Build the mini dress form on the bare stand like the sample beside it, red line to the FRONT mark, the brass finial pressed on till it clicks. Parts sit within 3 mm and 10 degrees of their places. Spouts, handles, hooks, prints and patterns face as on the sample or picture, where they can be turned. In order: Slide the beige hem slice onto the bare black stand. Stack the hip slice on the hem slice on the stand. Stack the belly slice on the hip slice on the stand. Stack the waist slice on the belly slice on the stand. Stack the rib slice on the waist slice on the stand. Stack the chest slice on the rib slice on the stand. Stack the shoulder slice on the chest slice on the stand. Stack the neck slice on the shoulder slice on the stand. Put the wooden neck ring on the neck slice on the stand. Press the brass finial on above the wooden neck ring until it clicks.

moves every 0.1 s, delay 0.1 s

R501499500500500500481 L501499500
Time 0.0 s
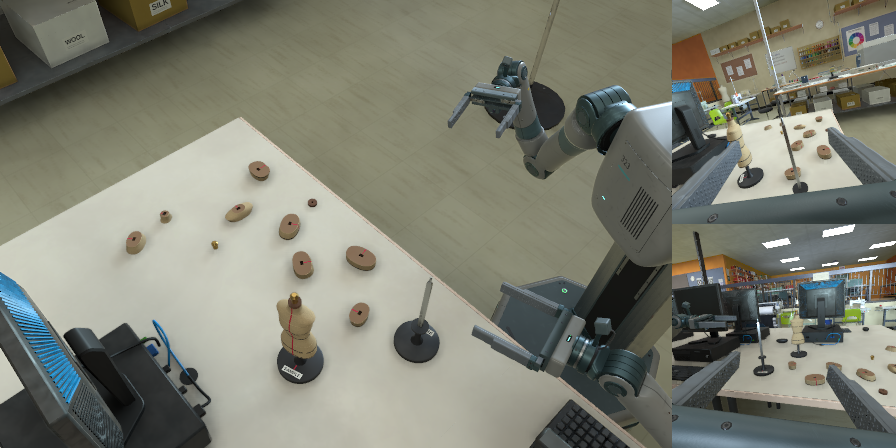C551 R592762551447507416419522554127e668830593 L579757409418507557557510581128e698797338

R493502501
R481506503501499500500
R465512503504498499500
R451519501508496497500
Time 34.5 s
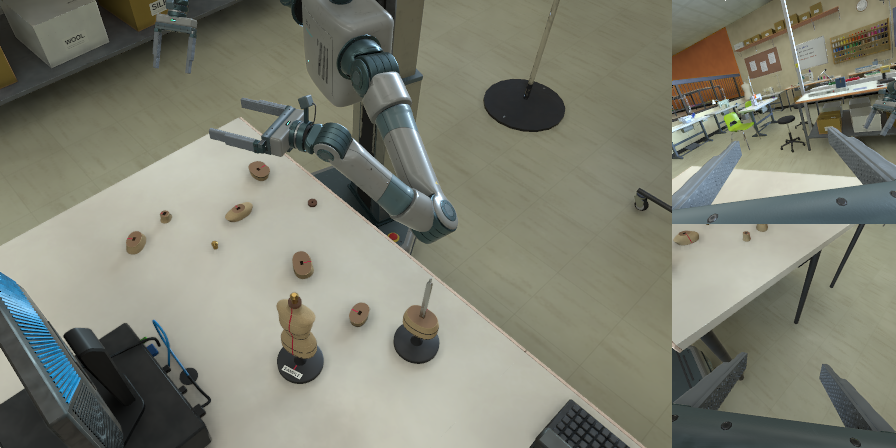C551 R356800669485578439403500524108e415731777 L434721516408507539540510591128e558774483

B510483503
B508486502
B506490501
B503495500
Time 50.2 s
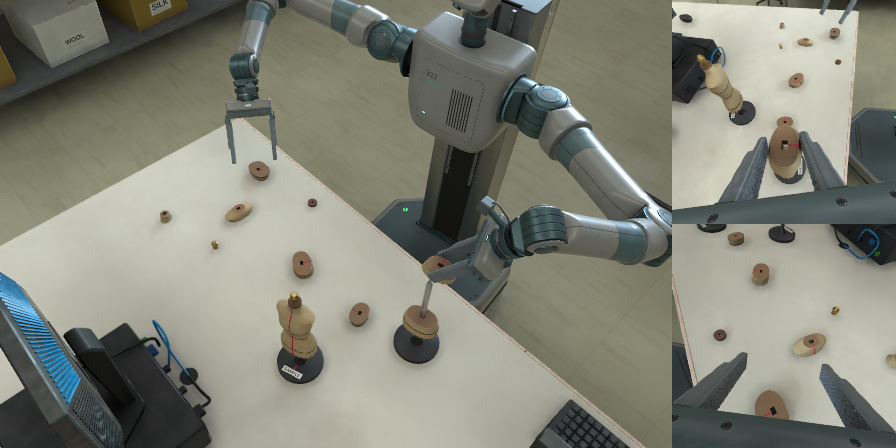C551 R440800558509578438401500485108e453731681 L551749427445579526542500591048e661731436

L495511499
L498513500
L499514500
L500516500
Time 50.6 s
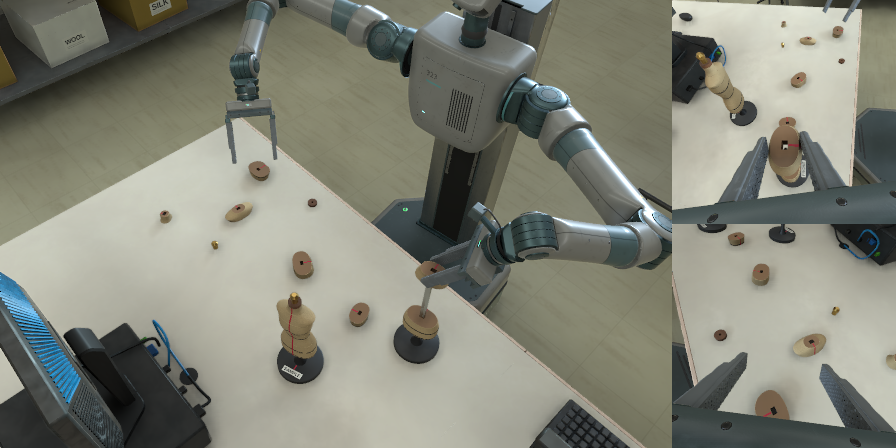C551 R440800558509578438401500485108e453731681 L550754427445579526542500591048e661733436

L501519500e503505501
L502523501
L502527501
L501536501
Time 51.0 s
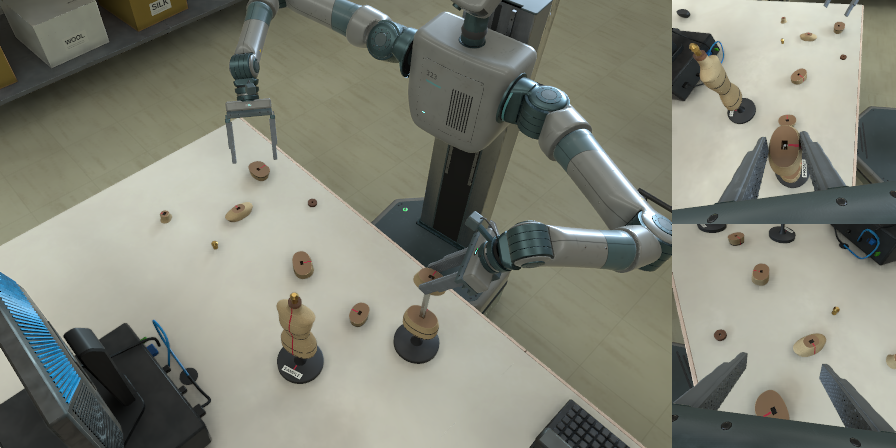C551 R440800558509578438401500485108e453731681 L550762427444579525542500591048e662735436

L501546500
L501556500
L501561500
L502558501
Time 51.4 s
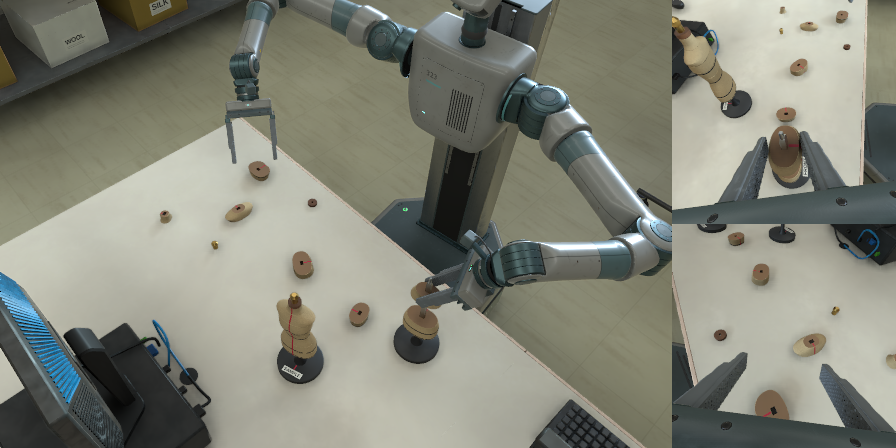C551 R440800558509578438401500485108e453731681 L549777426445579526542500591048e665742437

L502551501
L502538501e503511502
L501526500
L501514500
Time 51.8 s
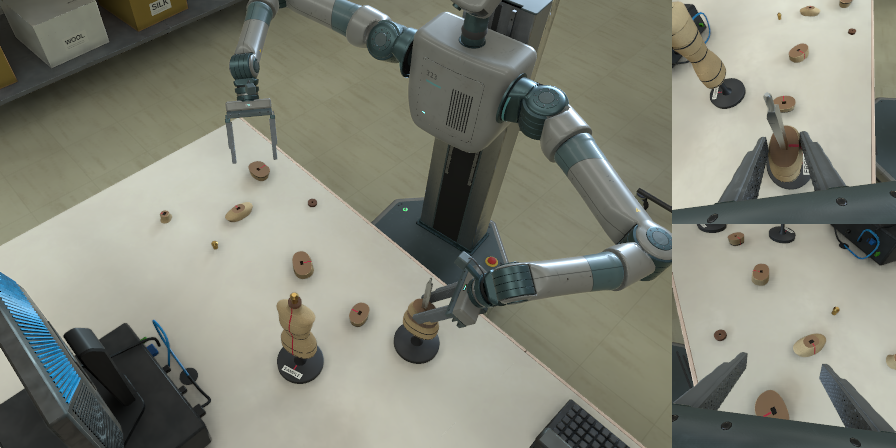C551 R440800558509578438401500485108e453731681 L550792427445579526542500591048e667747438

hold
hold
hold
L501500501500500500525
hold
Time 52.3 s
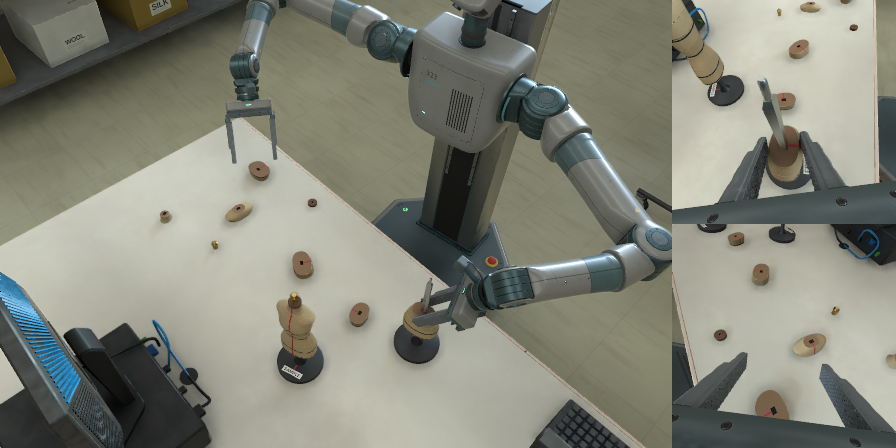C551 R440800558509578438401500485108e453731681 L550793427445579525542500591055e667747438

hold
hold
L502497500
L508488497
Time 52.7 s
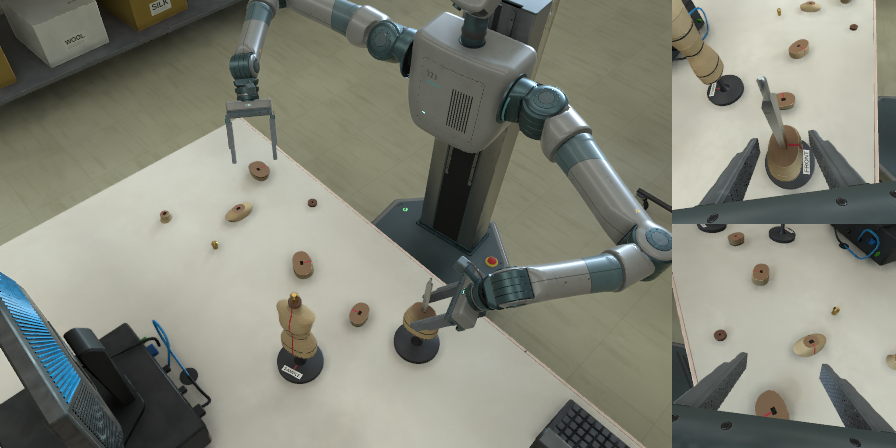C551 R440800558509578438401500485108e453731681 L550793427445579526542500591073e667747438

L516477494
L526465494500497500497
L533459497500493500500
L529464500500487500500
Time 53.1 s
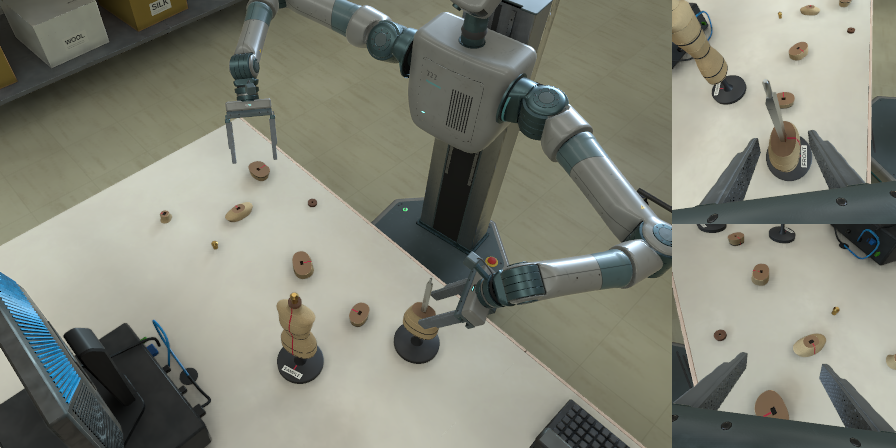C551 R440800558509578438401500485108e453731681 L556784425444579524539500592070e672744440

L522475501500481499500
L514484501500477499500
L509488500500475499500
L507490500500474499500
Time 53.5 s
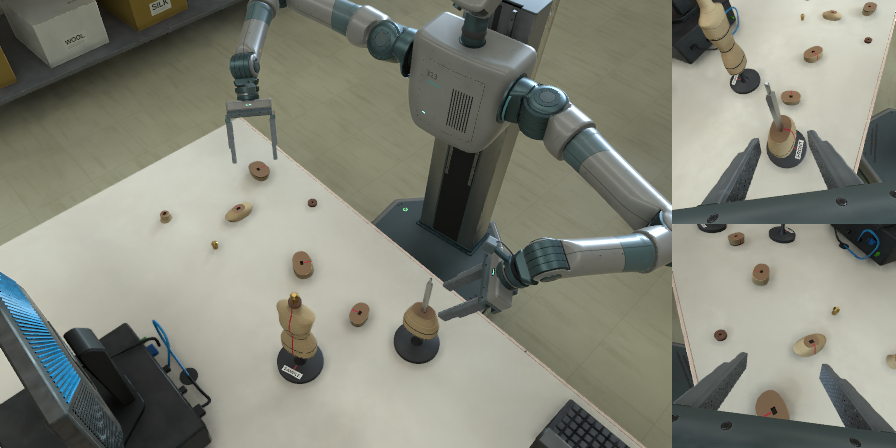C551 R440800558509578438401500485108e453731681 L562777425441580510517500598070e681740444

L506490500500474500500
L505490504500474500500
L503490508500474500500
L500491515500474499500
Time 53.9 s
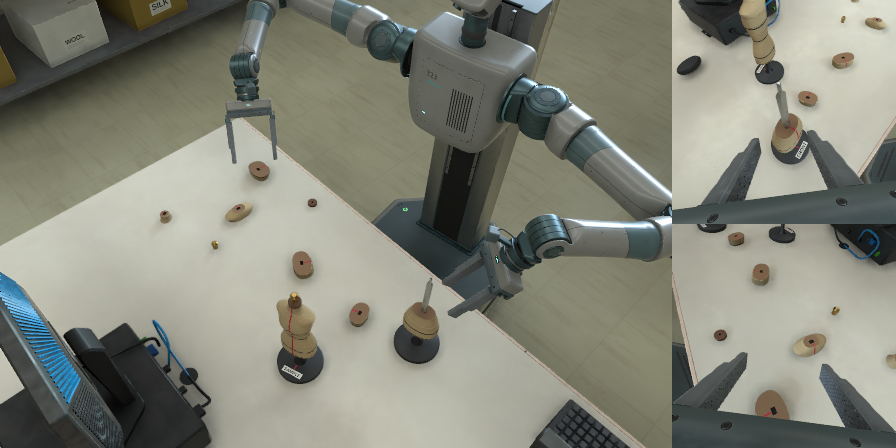C551 R440800558509578438401500485108e453731681 L563774426441580493488500599070e685738446

L498492521500474499500
L493495529501474499500e481494489
L488498535501474500500e469494484
L478502540501474500500
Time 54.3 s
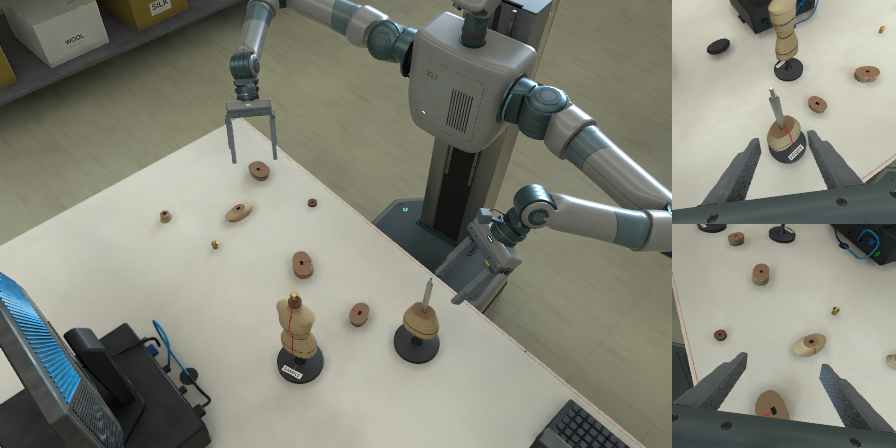C551 R440800558509578438401500485108e453731681 L561773435448581475457500590070e680736444

L469507543500474500500
L458513543500475500500
L451519541501475500500
L447523536501475500500e383509481
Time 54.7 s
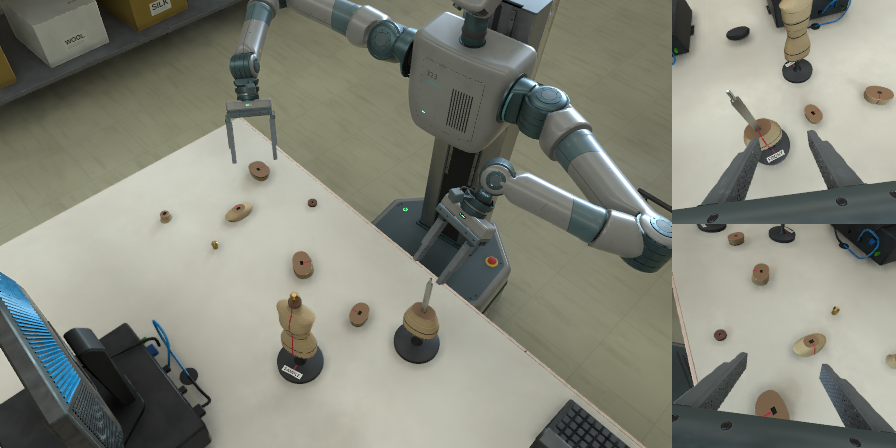C551 R440800558509578438401500485108e453731681 L549777447455582463437500577070e654737434

L447526531501475500500e383512492
L450527524500474500500e391509501
L454527519500474500500e404500507
L460527513500474500500e418488511
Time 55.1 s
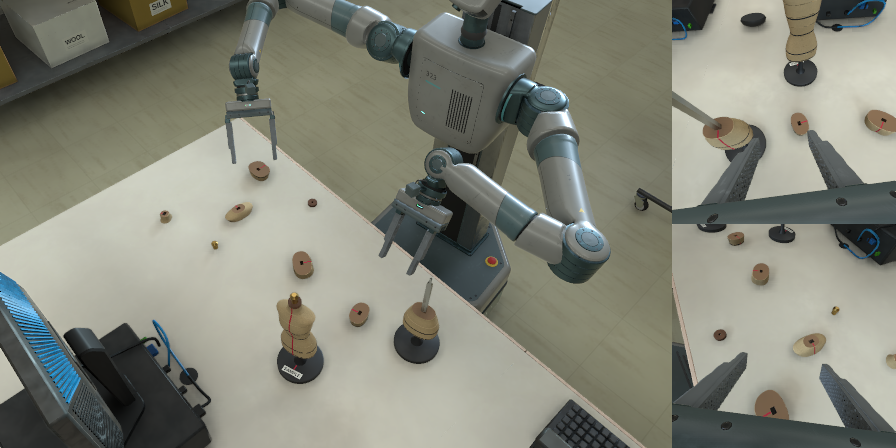C551 R440800558509578438401500485108e453731681 L531787456470582452415500553070e618740432

L465529508501475500500e430481515
L471538501501480500500e447489513
L476549495500486500500e463509511
L482556486500492500500e482524506
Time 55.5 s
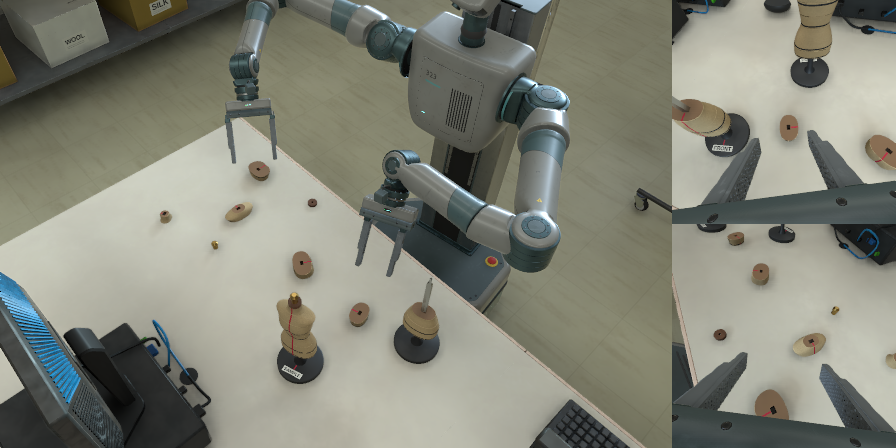C551 R440800558509578438401500485108e453731681 L522797456481583447406500535070e599736436

L487556479
L490546477
L493535480
L496521487
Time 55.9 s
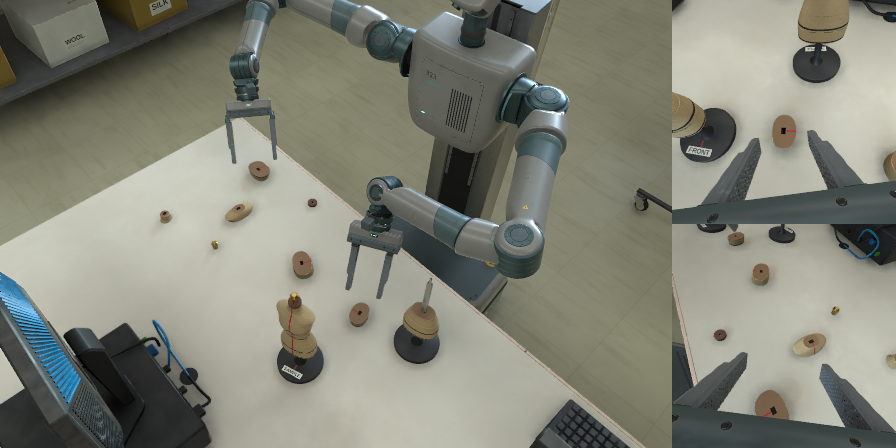C551 R440800558509578438401500485108e453731681 L517813450483583447405501532070e598745437

L498510494
hold
hold
hold
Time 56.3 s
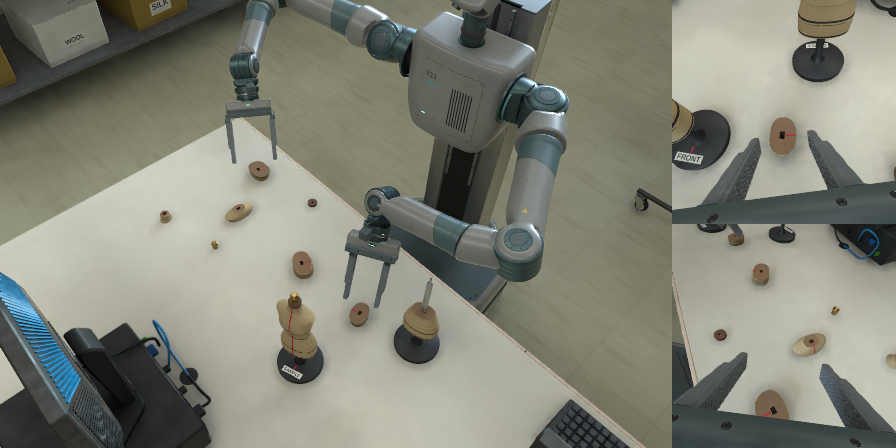C551 R440800558509578438401500485108e453731681 L517816448482583447405500532070e598747437

L500506495
L499513491
L498519487
L497520486
L497518488
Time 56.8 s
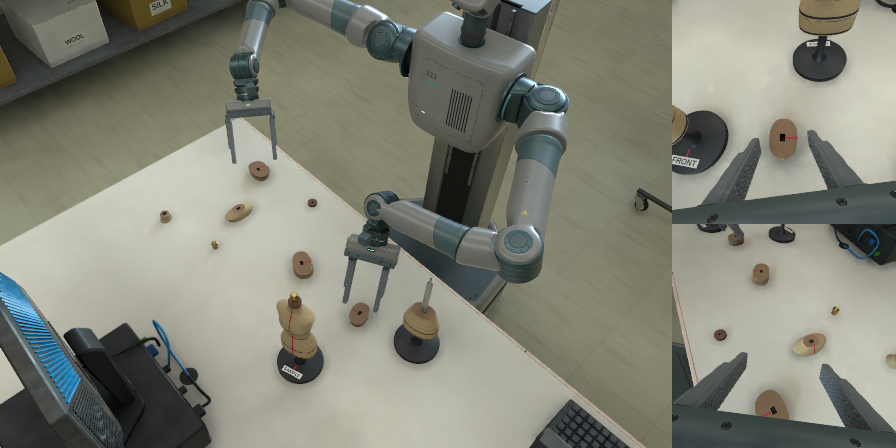C551 R440800558509578438401500485108e453731681 L516820445482583447405500532070e599750437

L498514490
L499508494500500501500
L500504497
hold
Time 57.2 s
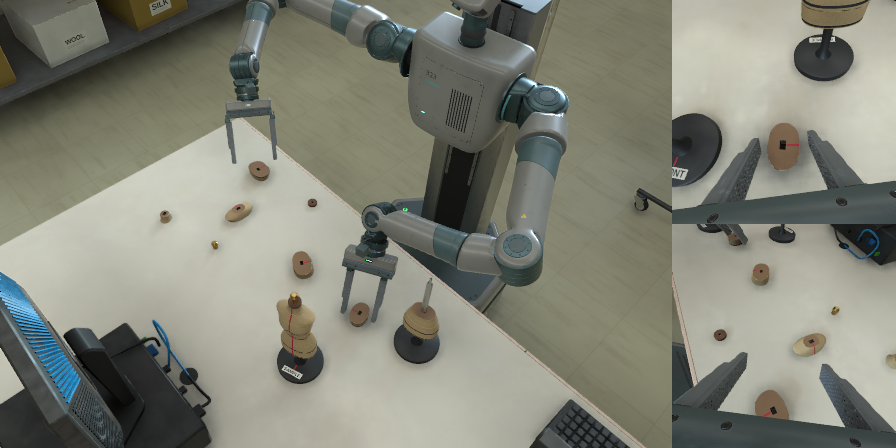C551 R440800558509578438401500485108e453731681 L515825442482583447405500532070e600752437

hold
hold
L501499500500500500463
hold
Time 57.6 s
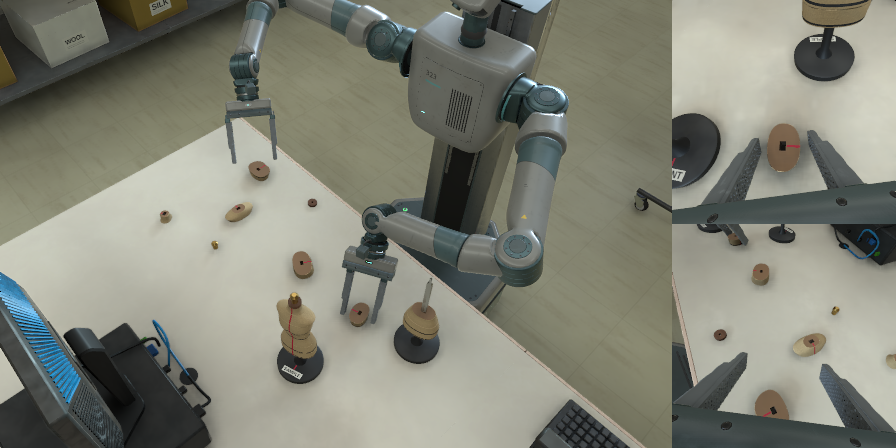C551 R440800558509578438401500485108e453731681 L515825442482583447405500532065e600752437

hold
hold
L501497500
L501487500e498489499
L502473501
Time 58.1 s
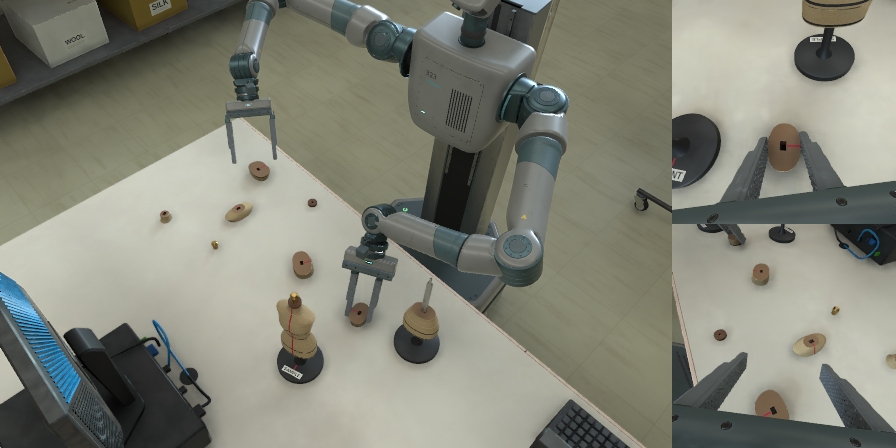C551 R440800558509578438401500485108e453731681 L515825442482583447405500532045e600752437

L505457502500503500500
L508445504500507500500
L512443507500513500500
L516447508500518500500e533466490
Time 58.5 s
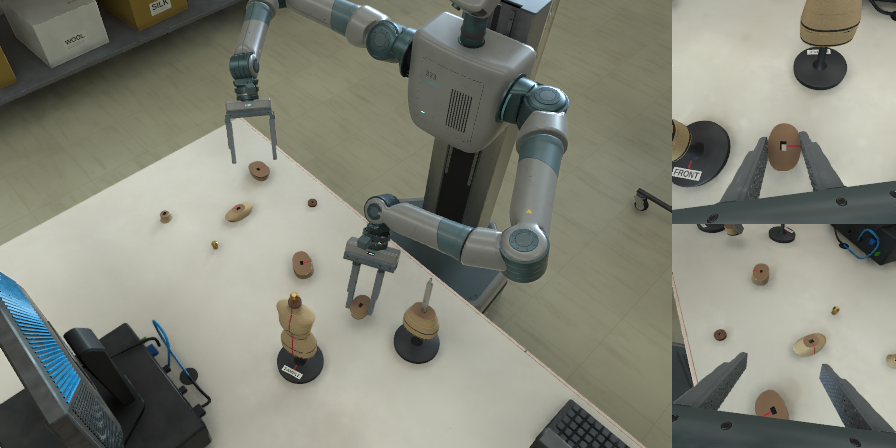C551 R440800558509578438401500485108e453731681 L516812443480583448407500536045e603742435

L517453509500522500500e539468491
L517456509500523500500e542469492
L517457509500524500500
L517457509500524500500
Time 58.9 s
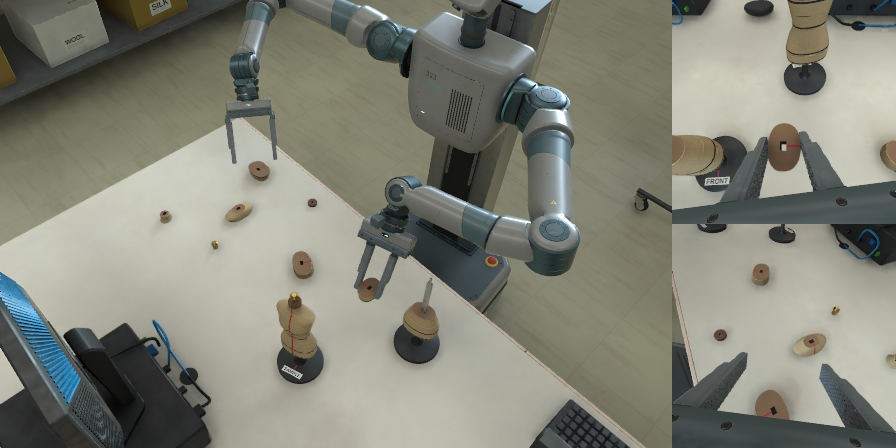C551 R440800558509578438401500485108e453731681 L521797446468583454418500557045e617732432

L518458509500525500500
L518459508500525500500
L519458508500525500500
L520459507500524500500e549480503
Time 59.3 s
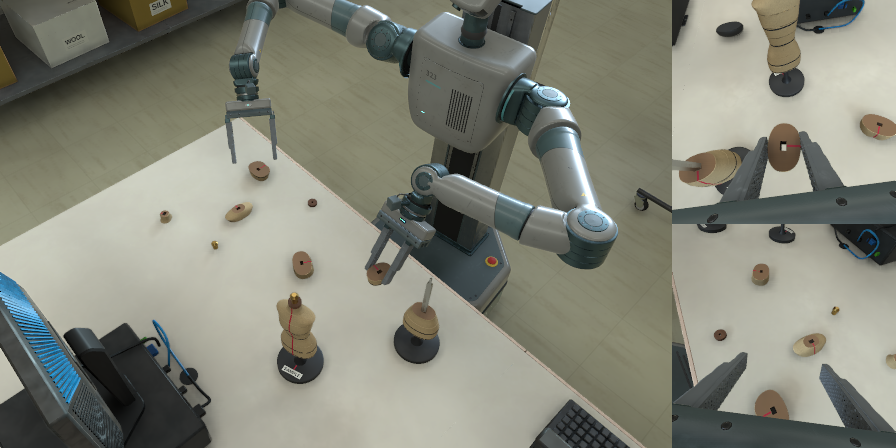C551 R440800558509578438401500485108e453731681 L526783448457583464436500577045e632725432

L521459506501524500500
L522459505501524500500
L523459503500525500500
L524460502500525500500
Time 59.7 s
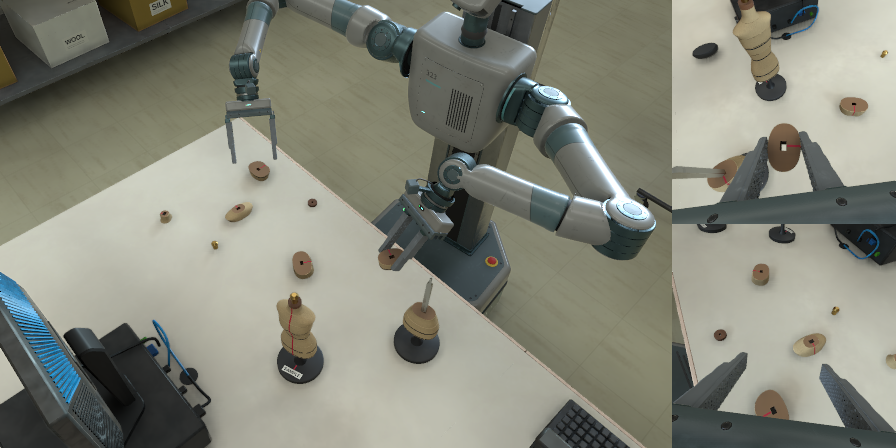C551 R440800558509578438401500485108e453731681 L533771450449583477459500591045e647720434

L525461500500525501500
L526462498500525501500
L528464495500525500500
L529466492500525500500
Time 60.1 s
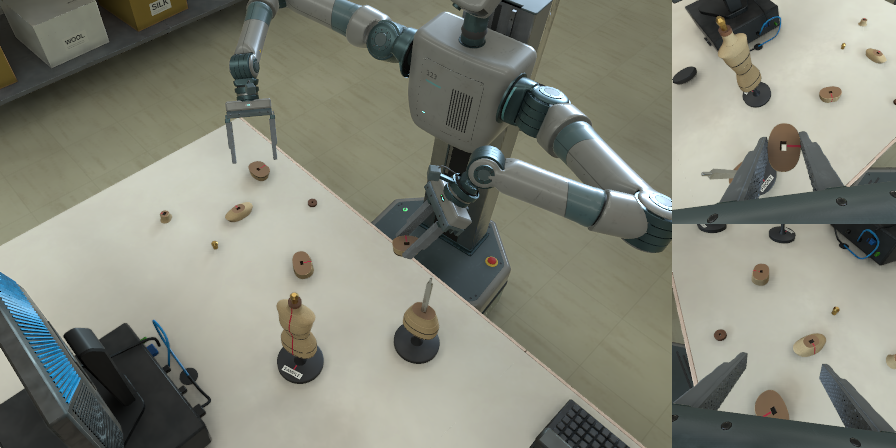C551 R440800558509578438401500485108e453731681 L540758450444583492486500599045e661719437

L531469488500525500500
L532473485500524500500
L532478480500525500500e521502507
L533484476500524500500e515504505
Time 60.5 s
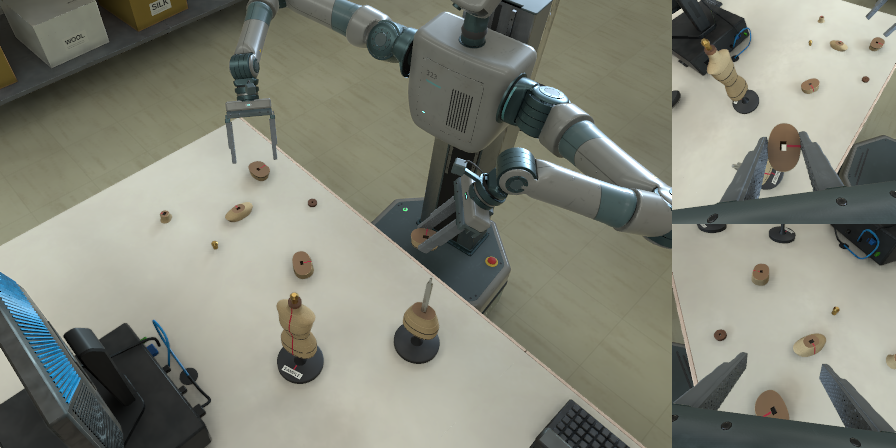C551 R440800558509578438401500485108e453731681 L550749446444583507513500599045e669720440

L533490470500523500500e510506503
L532496467500521500500e508508502
L527502468500516500500
L521505473499510500500
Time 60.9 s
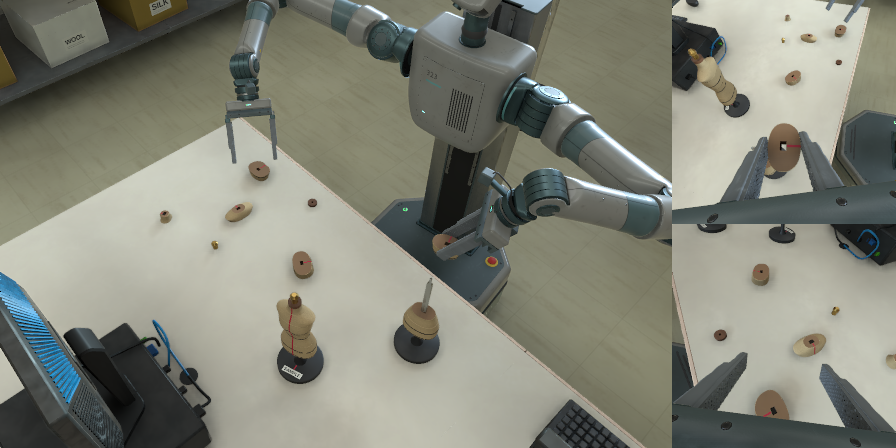C551 R440800558509578438401500485108e453731681 L561746435448583522539499592045e672722441

L513504483499505500500
hold
L503500497
hold
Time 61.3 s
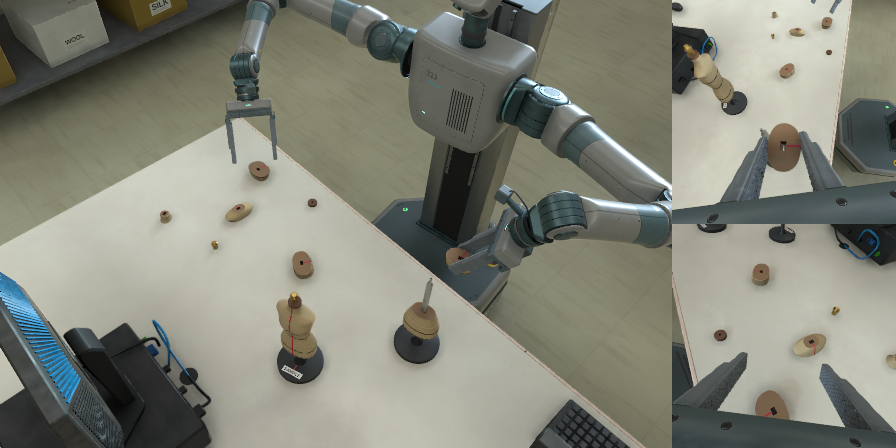C551 R440800558509578438401500485108e453731681 L564747431449583524543500590045e673723441

hold
hold
L489500498
L478501495
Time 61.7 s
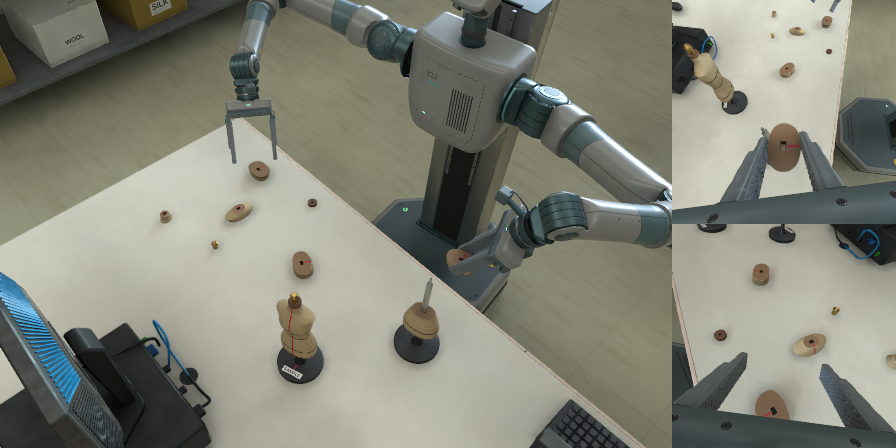C551 R440800558509578438401500485108e453731681 L563747430449583524543500590045e672723441

L468502492
L465503491
L470504493
L479506495
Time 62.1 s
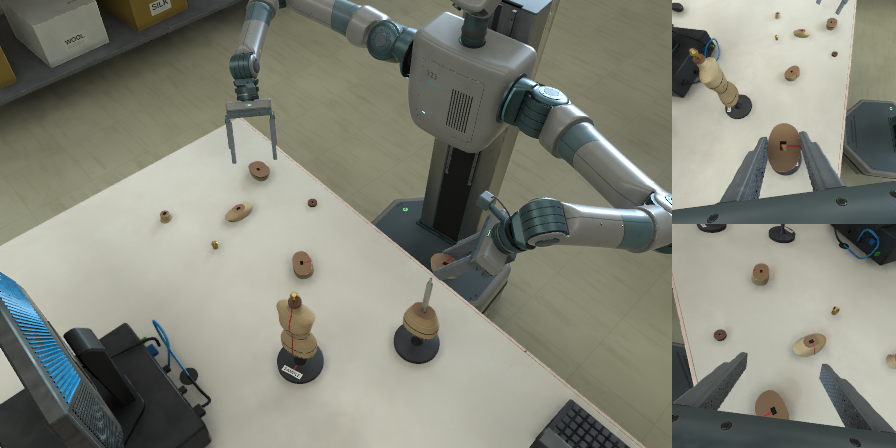C551 R440800558509578438401500485108e453731681 L553748428450583524543500590045e663722437

L488508498
L495511499
L498512500
L500513500
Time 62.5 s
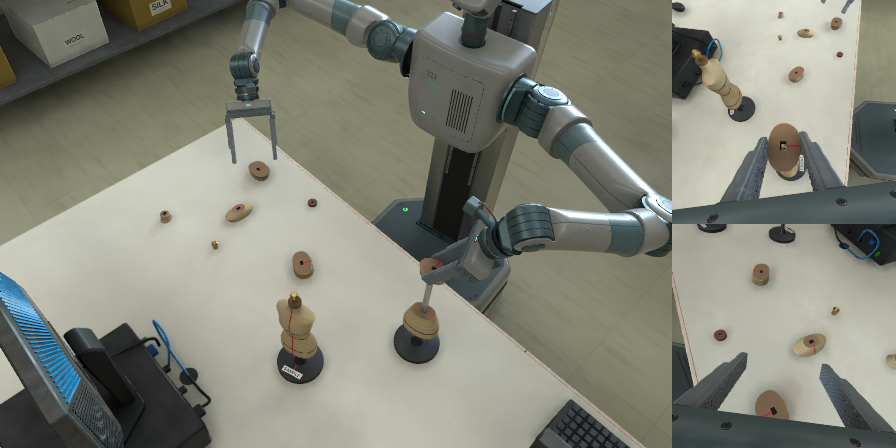C551 R440800558509578438401500485108e453731681 L550752427449583524543500590045e661724437

L501515500
L501517500
L501519501
L501522501
